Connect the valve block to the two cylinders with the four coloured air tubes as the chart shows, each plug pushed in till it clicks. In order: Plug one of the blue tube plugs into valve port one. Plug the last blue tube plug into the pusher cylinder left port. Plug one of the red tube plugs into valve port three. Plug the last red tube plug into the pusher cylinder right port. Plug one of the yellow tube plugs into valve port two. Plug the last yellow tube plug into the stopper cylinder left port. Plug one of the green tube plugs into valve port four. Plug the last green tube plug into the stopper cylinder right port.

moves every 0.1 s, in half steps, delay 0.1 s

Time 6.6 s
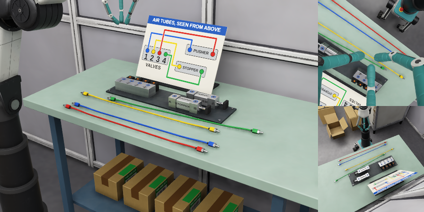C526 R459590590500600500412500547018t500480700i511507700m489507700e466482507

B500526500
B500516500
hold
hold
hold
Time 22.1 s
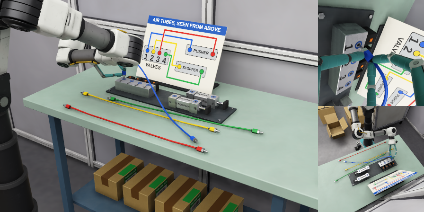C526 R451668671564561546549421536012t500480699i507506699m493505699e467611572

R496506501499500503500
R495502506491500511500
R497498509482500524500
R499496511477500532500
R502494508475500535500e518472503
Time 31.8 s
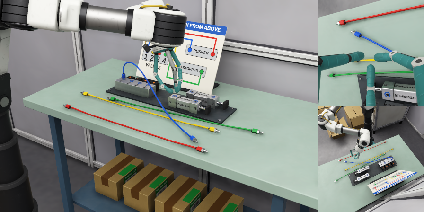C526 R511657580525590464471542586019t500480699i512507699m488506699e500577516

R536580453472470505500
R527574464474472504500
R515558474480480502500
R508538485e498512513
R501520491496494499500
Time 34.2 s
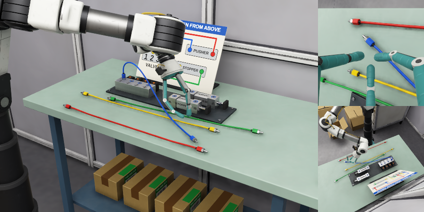C526 R518673572530583454454555570019t500480699i512507699m488506699e499583518

R503514484497506499500
R508528472495508497500
R511538467492510496500
R510546463492510494500
R510550465492510494500
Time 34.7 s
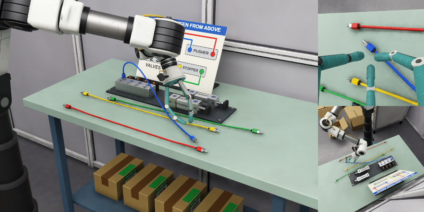C526 R520680566529581448460559570019t500480699i512507699m488506699e498585518

R508548472494508495500
R507542481497508497500
R503530489
R500518494
R497508497
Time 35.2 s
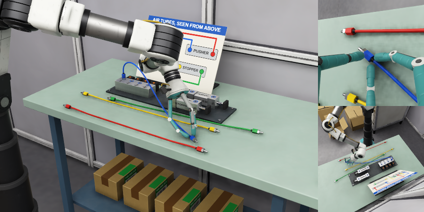C526 R522688562528578445465562570019t500480699i512507699m488506699e497589520

hold
Ri500501501m501501500
Rm501503501
Ri500502502m502504501
Ri487495498m514496497
Ri484493495m519494494
Ri487495496m514494496
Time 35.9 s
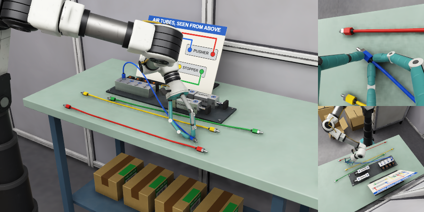C526 R521689562528579445465562570013t500480699i508504700m492505699e497589520

Ri487498496m514497496
R497496499i486500496
hold
hold
hold
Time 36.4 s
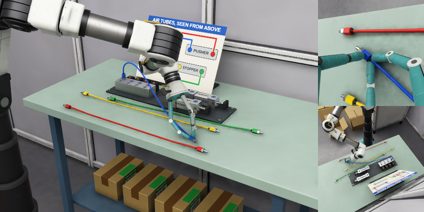C526 R522689561528579445465562570012t500480699i508503700m493503700e497590520

hold
hold
R496480501
R495462504
R491444511
R488440516
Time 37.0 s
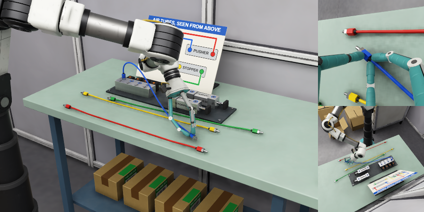C526 R521684562528579445465562570012t500480699i509503700m493503700e498588519

R490454514
hold
hold
hold
hold
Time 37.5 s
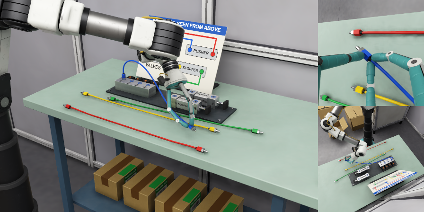C526 R520679564528579445465562570012t500480699i509503700m493503700e498586519

hold
hold
hold
hold
hold
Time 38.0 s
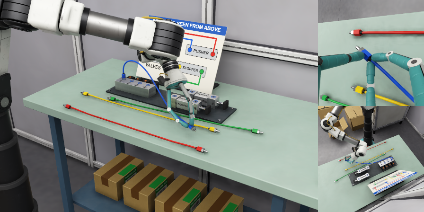C526 R520679564528579445465562570012t500480699i509503700m493503700e498586519

R496494501
R499486504507500502500
R501472510514502506500
R504454520526504509500e508460458
R507442529535504512500
R509438543540504515500
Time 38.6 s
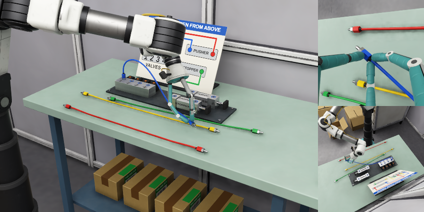C526 R521673568523587456463550578012t500480699i509503700m493503700e499581513

R512442551543504516500
R513448557543506516500
R512454559543506516500
R513462561541506517500
R513468563540504515500
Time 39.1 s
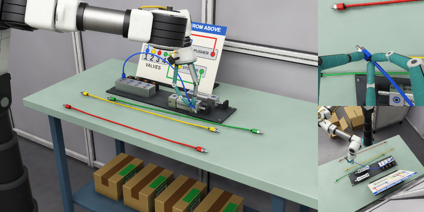C526 R523663583510598485462518591012t500480699i508503700m493503700e499574504

R515472567542504514500
R513476567542504514500
R513480567543504516500
R513486567543506516500
R511490570543506516500
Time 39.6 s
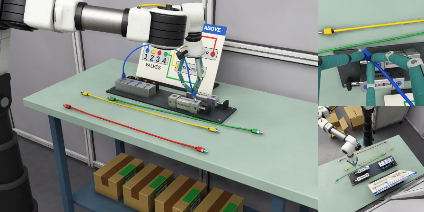C526 R526659600498599517465484592012t500480699i508503700m493503700e499573501

R511494570544506513500
R509498570544504513500
R507502569542504514500
R503506570543504516500
R501512571543506516500e501514516
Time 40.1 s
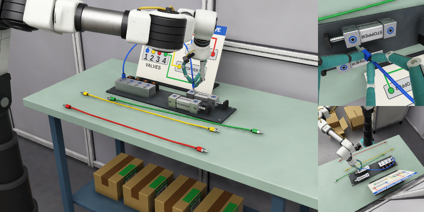C526 R528658618488587547473451583011t500480699i508502700m493503700e499575501

R499518565543506516500e498520515
R499518557542506514500
R495522545542504512500
R496522535537504511500
R496516522528504508500
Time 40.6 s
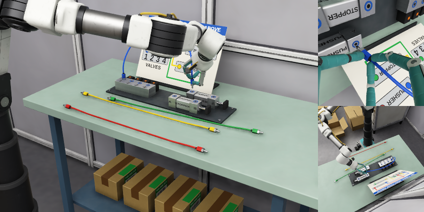C526 R528662632482567572482425564011t500480699i508502700m493504700e498581504

R493510513516504505500
R494504506
hold
hold
hold
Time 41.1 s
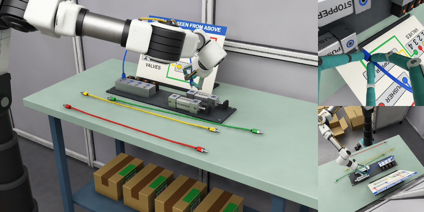C526 R528664635481561577485421559011t500480699i508502700m493504700e498583505

hold
hold
hold
hold
hold
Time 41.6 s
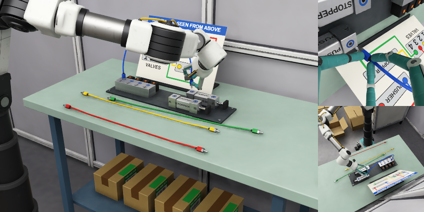C526 R528664635481561577485421559011t500480699i508502700m493504700e498583505

hold
hold
hold
hold
hold
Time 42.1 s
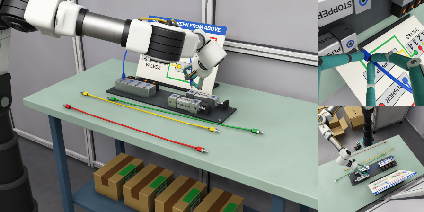C526 R528664635481561577485421559011t500480699i508502700m493503700e498583505

hold
R499500496
R498504492
R498508492
R498508492
R499508496
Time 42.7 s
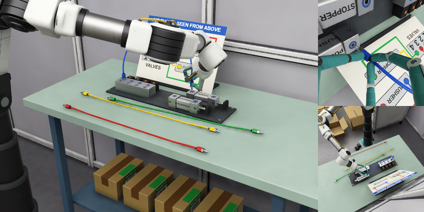C526 R528665634481561577485421559011t500480699i508502700m493503700e498584504

R497508499
R496506499
R496504499497498499500
R496500501484498497500
R495496504470500492500
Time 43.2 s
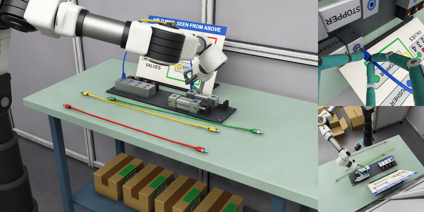C526 R528668633481563575485422561011t500480699i508503700m493504700e498584506

R494494506461500489500
R495494506459500490500
R499496503470502492500
R500498500
hold
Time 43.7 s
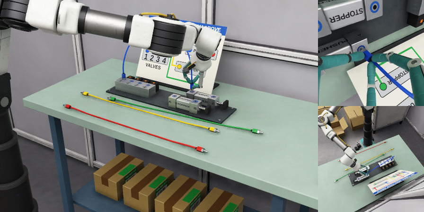C526 R528668633485580558481440578012t500480699i508504700m493505700e499581512

hold
hold
hold
hold
hold
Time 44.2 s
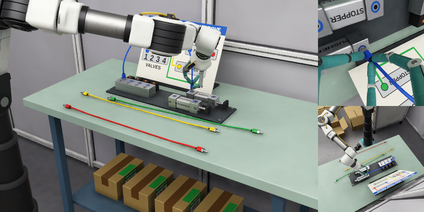C526 R528668633486580558481440578012t500480699i508504700m493505700e499581512

hold
hold
hold
R497502497
R496506495
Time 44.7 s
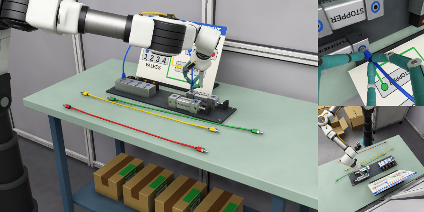C526 R528668633486580558481440578012t500480699i508504700m493505700e499581512

R496510495
R496516493
R496520495
R496520495
R496522495
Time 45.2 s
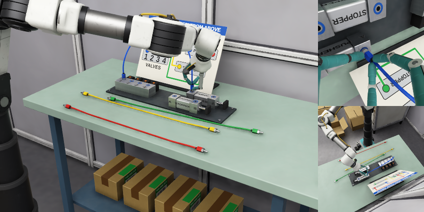C526 R528670633486580558481440578014t500480699i508506700m493507700e499582512

R496526495i486495495m514492495
R494530495i486493495
R494532494m514490495
Ri486494496m514492495
R496522493
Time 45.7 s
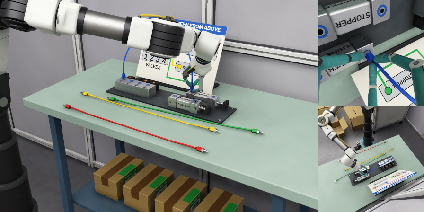C526 R528672632486580559481439577016t500480699i508508700m493509700e499583512

hold
R496518493
R495508497e502496506
R496496501
R495490504
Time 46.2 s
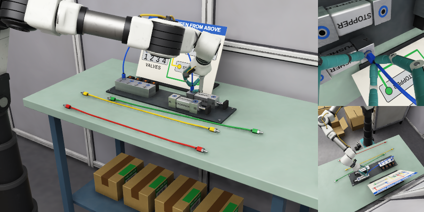C526 R528672632486580559481440577016t500480699i508509700m492509701e499582512

R495486504i487495496m515493495
hold
hold
hold
R496494499
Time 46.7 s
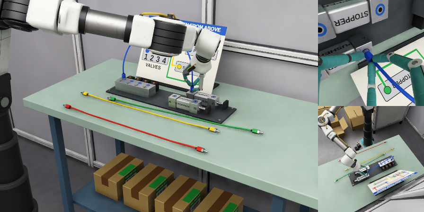C526 R528671633486580558481440578013t500480699i508505700m493506701e499581512

hold
R496492499
hold
R496492499
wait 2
Ri504502500m496502500
Ri505503500m495503500
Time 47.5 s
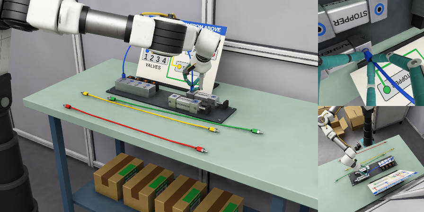C526 R528670633486580558481440578012t500480699i508504700m493505701e499581512

Ri507505500m494505500
Ri503502500m497502500
Ri499500500m500500499
Rm502498499
hold
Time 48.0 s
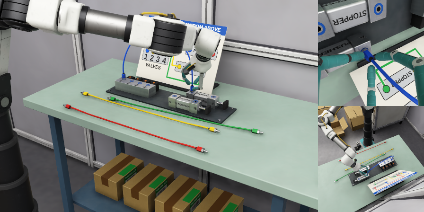C526 R528670633486580558481440578020t500480699i512507700m488508700e499581512

hold
hold
hold
hold
R497500499
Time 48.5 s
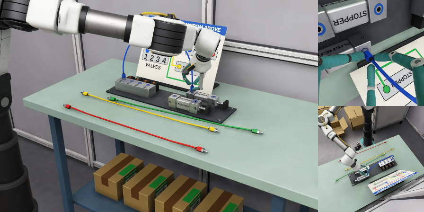C526 R528670633486580558481440578018t500480699i511507700m489507700e499581512

hold
hold
hold
R493494490
R489490478
R482486457497506503500
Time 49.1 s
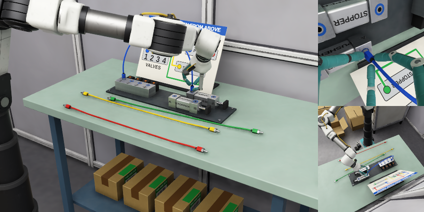C526 R528670632486580558481440578018t500480699i511507700m489507700e499581512

R474482443494512508500
R465478435490522514500
R455476437485530519500
R442476443484534522500
R434476451482536524500
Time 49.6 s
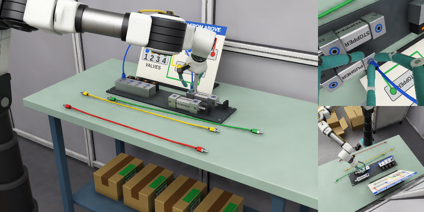C526 R522667619487583554498445584018t500480699i511507700m489507700e498575498

R425478463482536524500
R422480472482536524500
R417482482482536524500
R417484488482536524500
R415486495482536524500
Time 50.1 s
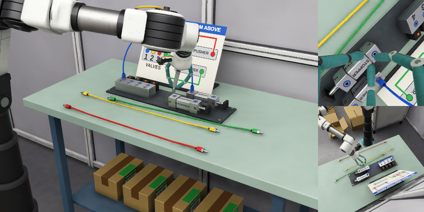C526 R505663612485587547531459586018t500480699i511507700m489507700e497571492

R416486499482536524500
R415488502482536524500
R416490505484534524500
R414492508484536524500
R414494508482536524500e505504524
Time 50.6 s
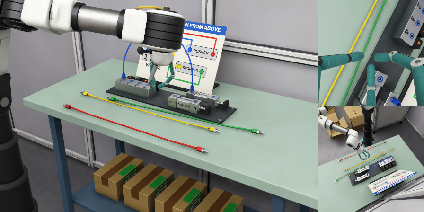C526 R487661611481590540560479577018t500480699i511507700m489507700e498573494

R414494508482536524500
R415494510482536524500
R415496510484536524500
R416498512484536524500
R416500512484536524500
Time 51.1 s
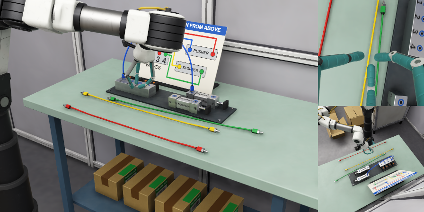C526 R468660613475591534581501558018t500480699i511507700m489507700e499575500

R416500512482536524500
R417502509482536524500
R415504510482536524500
R414506508482536524500
R417508509484536524500e500516527
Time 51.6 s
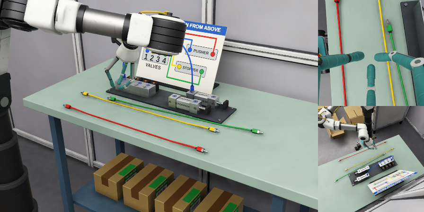C526 R449661615467589530592524532018t500480699i511507700m489507700e499580508

R416510507484536524500
R418512507484536524500
R416514507482536524500
R418518507482536524500
R418524507484536524500
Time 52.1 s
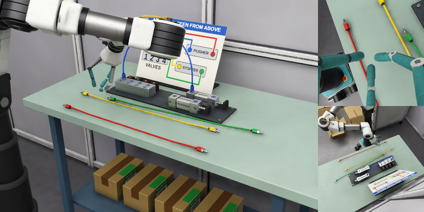C526 R430664617459586529590543501018t500480699i511507700m489507700e498587515

R422528506484536524500
R425534507484536524500
R429540508484536524500
R438544509484534524500
R450544509486532521500
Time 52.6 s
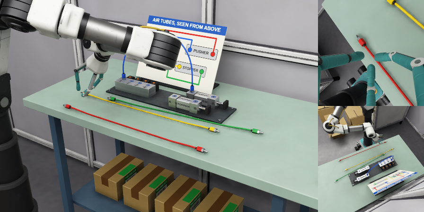C526 R415670619452582530579556474018t500480699i511507700m489507700e495595519

R466536506490522514500
R479526507494514508500
hold
hold
hold
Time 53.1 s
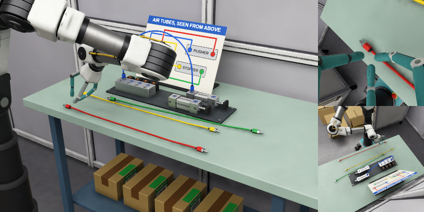C526 R408678621448579532567561457018t500480699i511507700m489507700e492603521

R497498499
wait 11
R489506505
R480514510500502500500e495510510
R467528516503504501500e485524519
R460536521503504501500
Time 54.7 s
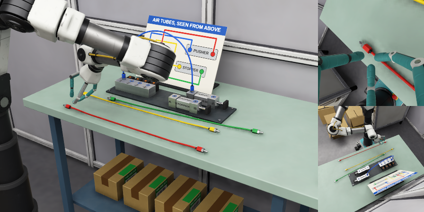C526 R406680622448579533567561457018t500480699i511507700m489507700e491605523

R462542518503504501500
R469540516503504501500e475542506
R480530510e478536496
R489520504e484528490
R494510500e491516492
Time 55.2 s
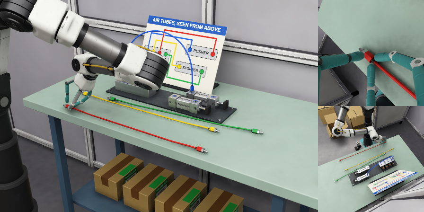C526 R400688626448578535565563456018t500480699i511507700m489507700e486614525

R498504501
Ri501501500m499501500
Ri501502499
Ri502503500m499503501
Ri503504500
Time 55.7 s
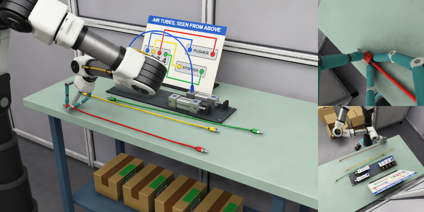C526 R400689626448578535565563456017t500480699i511506699m489506699e485615525

Ri503504501m499504501
Ri485492496m516494495
Ri484492496m517493495
R497500499
Ri488498497m513499497
Ri488500497
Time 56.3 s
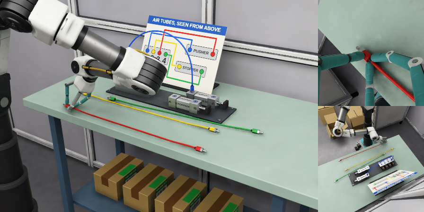C526 R400689626448578535565563456011t500480699i508502699m493502699e485615525

Rm513500496
hold
hold
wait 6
R501482497
R503464497
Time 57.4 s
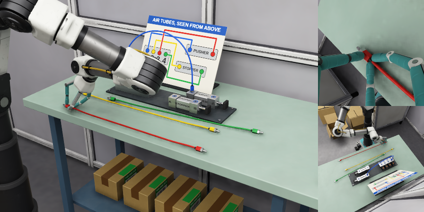C526 R400689626448578535565563456012t500480699i508503699m493503699e485614525

R510446493
R513442488
R509456489
hold
R497492499
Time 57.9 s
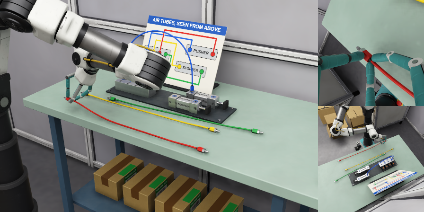C526 R402679624449578536565563456012t500480699i508503699m493503699e488610523

hold
hold
hold
R503488501500496494500
R508476504500492485500
R519460507500486473500
